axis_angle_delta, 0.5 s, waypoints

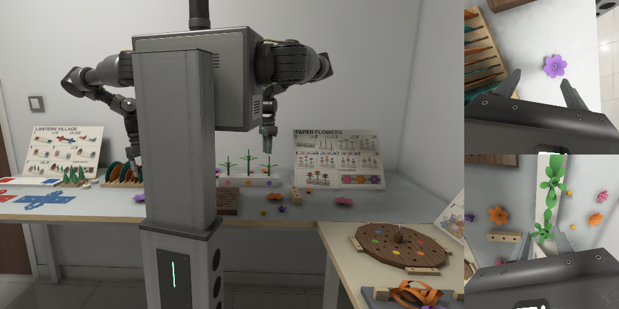R 502 -119 183, -1 0 -100, 84 54 -1, 44. L 209 365 118, -5 -19 -98, -97 23 0, 80. Base. Camera -741 -369 474, 92 32 -24, 32 -95 -1

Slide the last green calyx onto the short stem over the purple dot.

right position: 0.0 0.0 0.0; rotation: 0.00 0.01 1.00 0.5; gripper: 4.0
left position: -4.2 0.1 -4.9; rotation: -0.29 -0.24 -0.92 1.5
base: 0.0 0.0 0.0
